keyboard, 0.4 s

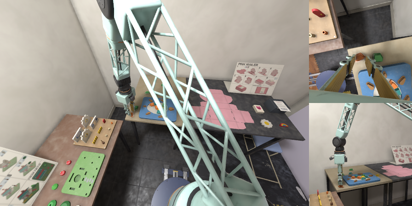R -204 771 569, 0 100 0, 45 0 89, 43. Base. Camera 1583, 0 76 65, 100 0 0

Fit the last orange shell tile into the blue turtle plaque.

> f14 s1
